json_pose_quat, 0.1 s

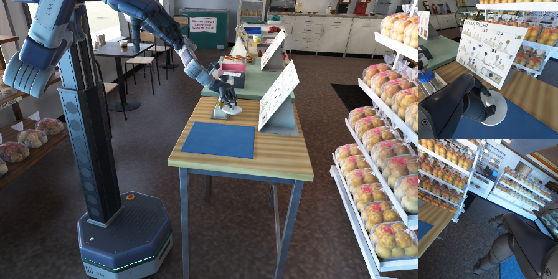R 492 -360 1322, 17 21 -96, 98 8 19, 96, tips 15 -12 123, 21 106 124, 4 106 125, -13 107 122, -28 104 102. L 544 206 967, 54 -23 -81, -39 -92 0, 9, tips 15 -29 124, 15 -62 126, 6 -44 64, -10 -41 57, -22 -41 52. Base. Camera 849 -998 1460, -28 83 -48, 94 34 2
{"right": {"position": [0.492, -0.360, 1.322], "rotation": [0.009, -0.666, -0.733, -0.137], "gripper": 0.096, "thumb": [0.015, -0.012, 0.123], "index": [0.021, 0.106, 0.124], "middle": [0.004, 0.106, 0.125], "ring": [-0.013, 0.107, 0.122], "little": [-0.028, 0.104, 0.102]}, "left": {"position": [0.544, 0.206, 0.967], "rotation": [0.064, 0.931, -0.191, 0.305], "gripper": 0.009, "thumb": [0.015, -0.029, 0.124], "index": [0.015, -0.062, 0.126], "middle": [0.006, -0.044, 0.064], "ring": [-0.010, -0.041, 0.057], "little": [-0.022, -0.041, 0.052]}, "base": [0.000, 0.000, 0.000]}

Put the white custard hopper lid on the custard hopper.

{"right": {"rotation": [0.009, -0.666, -0.733, -0.136]}, "left": {"position": [0.528, 0.247, 0.994], "rotation": [0.055, 0.936, -0.166, 0.306], "gripper": 0.000, "thumb": [0.017, -0.041, 0.121], "index": [0.017, -0.050, 0.122], "middle": [0.006, -0.045, 0.063], "little": [-0.021, -0.041, 0.052]}}
